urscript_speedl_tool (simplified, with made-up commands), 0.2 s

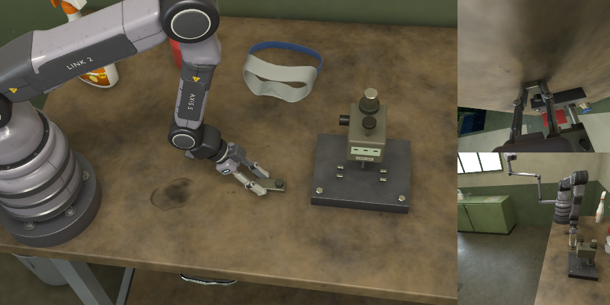R -35 1049 650, 61 79 -10, 17 -1 98, 23. Camera 1068, -7 82 56, 100 9 0

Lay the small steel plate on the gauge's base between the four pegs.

speedl(in_tool([-0.047, -0.002, -0.036, 0.00, 0.00, 0.00]), a=5)
rq_move(255)
